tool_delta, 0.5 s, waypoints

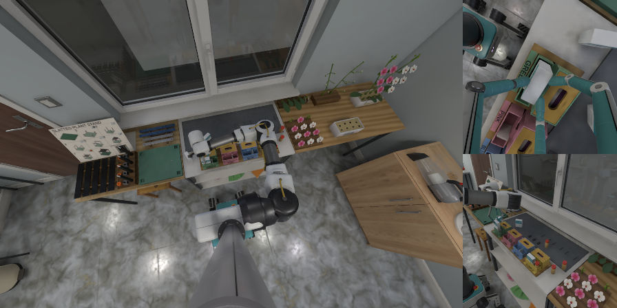R -191 1043 370, 0 100 -3, -21 3 98, 33, tips 0 -24 200, 20 11 199, -18 11 199. Base. Camera 1929, 0 93 36, 100 0 0

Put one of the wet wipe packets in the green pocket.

R500500537500500500485t500506499i498495499m503495499 B500500500
